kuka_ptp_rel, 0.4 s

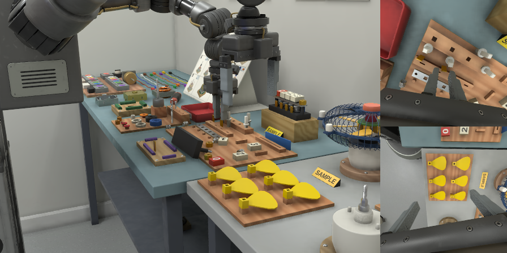R joints 134 47 -130 120 -71 22 -131, 450 -350 1073, 0 0 -100, 95 31 0, 110. L joints 99 11 -117 84 -65 11 4, 565 119 902, 0 0 -100, 35 -94 0, 22. Torso joints 747. Base. Camera 69 -1175 1274, 28 92 -28, 95 -30 -3

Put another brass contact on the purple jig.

L: PTP_REL {A1 -1.05, A2 -0.24, A3 -0.34, A4 -0.79, A5 0.55, A6 -0.62, A7 -0.41}
